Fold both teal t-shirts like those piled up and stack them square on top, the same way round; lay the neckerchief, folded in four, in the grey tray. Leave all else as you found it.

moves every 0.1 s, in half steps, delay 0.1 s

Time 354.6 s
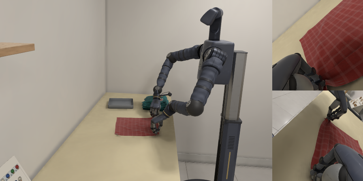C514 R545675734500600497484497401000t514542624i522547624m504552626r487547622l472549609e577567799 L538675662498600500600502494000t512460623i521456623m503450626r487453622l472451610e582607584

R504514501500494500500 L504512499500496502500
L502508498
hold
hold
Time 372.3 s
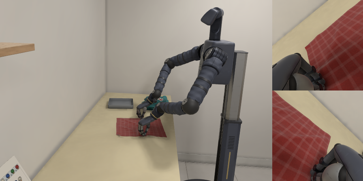C514 R514677735495600500400495497000t514540626i522548625m504548626r488546622l473549610e571577788 L517677658495600500600505502000t514462625i521452625m504453625r487453622l472451609e576606588

Rt505535483i497483491m501490494 Lt501491499
Rt505533485i497482492 Lt501491497i499504499m500502499
Rm502491495 L498510498t502480492i498511496m501506497
Lt504471485i498517492m501509495
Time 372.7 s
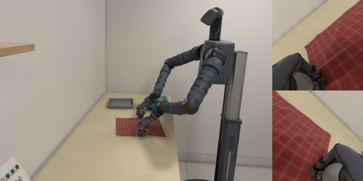C514 R514678735495600500400495497000t513547624i522549625m503547625r488546622l473549610e571577788 L517677658495600500600505502000t514458625i521449626m504452626r487453622l472451609e576606588

Lt505470485i498519492
R500498502 L500502498
R500490502500500498500 L502492498t505473486
R498482500 L500482500
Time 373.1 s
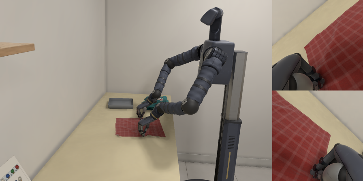C514 R514677735495600500400495497000t512547624i522548625m502547625r488546622l473549610e571577788 L517678658495600500600505502000t513454624i521450626m503454625r487453622l472451609e576606588

R500474500498500498500 L500474500500500498500e489486492
R502470500 L500470498
R500470500500500498500t502497501i499500500m502501500r500503500l500501500 L500468500
R500470500t503496501i499502501m502503500r500504500l500504500e491474505 L500470502500500498500t502503501i500500499m501495501r500496500l500496500
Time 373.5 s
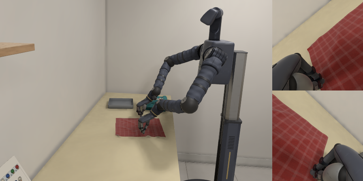C514 R514672735497600500400497497000t512547624i522548625m502547626r488546622l473549610e571574790 L517672658496600500600504503000t513454624i521450626m503454625r487453622l472451609e574603586

R498470502500500498500t502497500r500504500 L500472500
R500474500 L498476498498500498500i500501499m501496500
R500480500500500498500t502502499 L498478498498500498500t502489496i499509497m501502498
R500486500500500498500t502504498i500499499m500499499 L500486502500500498500t502489496i499508497m501502498
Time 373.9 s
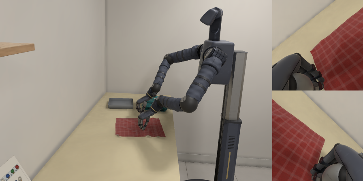C514 R514666735498600500400498497000t513542625i521550625m504550626r488551621l473553609e570568792 L516666658498600500600502502000t514457624i521447626m504450625r487449622l472448609e573602585

Rt502503499i500500499 Lt501497499i500504499m500501500
L500500500t501498499i500503499
Rt502503499 Lm500501500
Ri501502500 Lt500498499i500503499
hold
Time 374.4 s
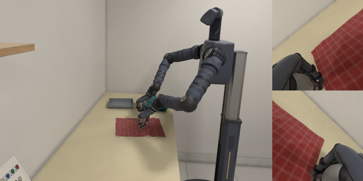C514 R514665735499600500400499497000t513541624i521548625m504550625r488551621l473553610e570567792 L516665658499600500600501503000t514457624i522448626m504450625r487449622l472447609e573601585

Rt501503499
hold
Ri500503500
hold
hold
hold
Rt501502499
hold
Rt501503499
Rt501504499i501503500
hold
Rt501503499
hold
hold
hold
hold
hold
hold
hold
hold
hold
hold
hold
Ri501504501
hold
hold
Ri501503500
hold
hold
Rt500503499
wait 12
R498500500t500501499i501505501m500501500r500502500l499501500 L498500500t500499499i500501500m500499500r500498500l500498500
R494500499t500489501i502514503m500507501r499512502l498511502 L496500499t500511501i500490502m500493501r500488501l497489502
R492502499t500474501i501530503m499527503r499522501l498523501 L494500501t501521501i501476501m499475501r500477501l499477501
R492502501t500469500i502534501m500527501r500524500l500526500 L492502499t501528501i500473500m500474501r500475500l500474500
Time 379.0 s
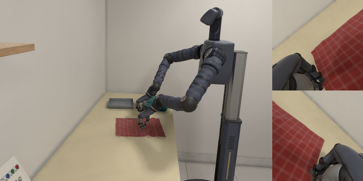C514 R513665735499600500400499497000t513539624i523551626m504552625r487555622l472556610e569567792 L516665658498600500600502503000t514459624i522446627m504448625r487446622l471444610e573601585

R492504501t501478499i500524499m500518499r501516499l501516499 L492504499t500523499i499482499m500477499r501484499
R492504499500500498500t501490499i498512497m501511498r501510499l502510498 L492506499i499489498r501490499l501489498
R492506499i498504498r500507499l501505499 L494506499500498498500i499495499r500494499l502495499
R492508501t501500500 L494508499t500502500i499498499l501497499
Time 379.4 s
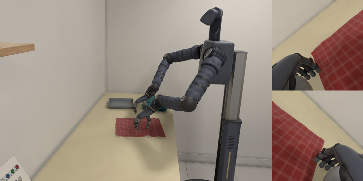C514 R512666735499600500400499497056t514510624i523583627m504579626r488578622l472581610e569568791 L514666658499600500600501503052t515487624i522420626m504419626r488421622l471418610e572601585

R492510499500498500500i499499499m500501500r500502500 L492510499
R492512501t501501500 L492512499
R494514501 L494512499
R494514499t501501501 L496514499
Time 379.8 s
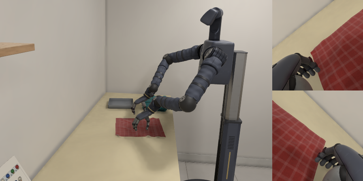C514 R510668735500600500400500496058t514510624i522583626m504583625r488583622l472585609e568569789 L513668658499600500600501503056t515489624i521418625m504418625r487417621l472415609e572602586

R494514499 L498514500500500498500
R496514499500498498500t500501500 L498516500
R498516500 L496516499
R498516500 L498516500500498500500
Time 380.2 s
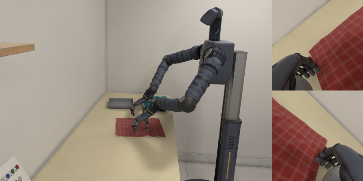C514 R509671735500600500400500496057t515511625i521583626m504583625r488583622l472585609e567571788 L512671657500600500600500504056t515489624i521418625m504418625r487417621l472415609e572603588

R500514500e497506491 L500514498e497500504
R500514500e497504493 L500514500
R500516500 L498516500
R500518500 L500518500
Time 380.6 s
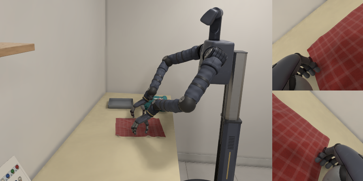C514 R508674735501600500400501495056t515511624i521583626m504583625r488583622l472585609e567572786 L512674657500600500600500504056t515489624i521418625m504418625r487417621l472415609e572603589

R500516500 L500516500
R500514500 L500514500
R500508500
hold
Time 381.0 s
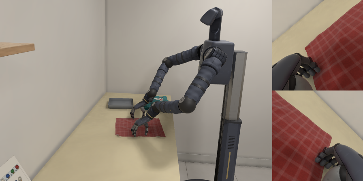C514 R508678735501600500400501495056t515511624i521583626m504582625r488583622l472585609e567575785 L511678657500600500600500504056t515489624i521418625m504418625r487417621l472415609e572604590

hold
Rt500504500i500496500m500496500r500496500l500497500 Lt500495500i500504500m501504500r500504500l500505500
Rt500506500i500493500m500493500r500493500l500494500 Lt500494500i500510500m501510500r500510500l500506500
Rt501512499m500497499 L502506500i500505500m500505500r500505500l500506500
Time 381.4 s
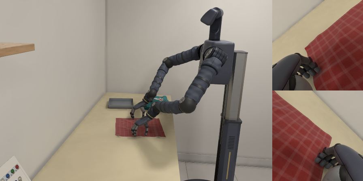C514 R508678735500600500400500495053t515513624i521581626m504580625r488581622l472583610e567575785 L511678657500600500600500504053t515487624i521420625m504420625r487419621l472418609e572604590

Rt502523496i499489498m500495499r500495500l500495500 Lt500495500i500505500m500505500r500505500l500506500
Rt502530492i499484497m500492498r500496500l500495500 Li500504500m500503500r500503500
Rt502524493i499485497m500490499r500495500l500494500 Lt501496500
R500502500t501512496i500490498m500492499r500493500l500493500 Lt501496500
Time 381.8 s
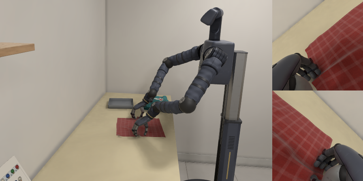C514 R508678735500600500400500495014t517540619i520566623m504572624r488574622l472575610e567575785 L511678658500600500600500504041t514483624i521426625m504427625r487427621l472425609e572604590

Rt499499502i500497500m500495500r500492500l500492500 Lt501496500r500504500l500504500
Rt498492505i500501502m500497501r500493500l500493500 Lt501486498i500508499m500504500r500505500l500506500
Rt498490505i500502502r500495500 Lt502477495i500513498m500506499r500505500
Rt499492503r500496500l500496500 Lt502482496i500511498m500506499r500504500l500504500
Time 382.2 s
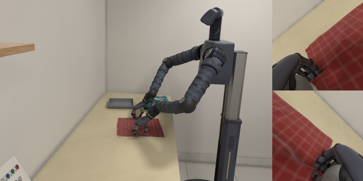C514 R508678735501600500400501495007t516541621i520561624m504565624r488565622l472566610e567575785 L511678658500600500600500504028t515474623i521431625m504430625r487431621l472430609e572604590

Rm500499501r500496500l500496500 Lt500494499m500504500r500505500l500505500
Rt500496501i501502501 Lt499516504i501489502m500493502r500494500l500494500
Rt500496501i501503501 Li501486502m500491502r500493500
Rr500499500 Li501485502m499489502
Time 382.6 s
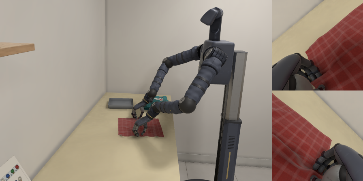C514 R508678735500600501400500495014t515534623i521562625m504564625r488560622l472562610e567575785 L512678658500600500600500504021t516470623i521434624m504433624r487431621l472429609e572605590

R500504500t500497501 Lt499507501i500490501
R498502500 L498502500500500500500t499506501m500495501
Lt500505500m500497501
Li500501500m500499501
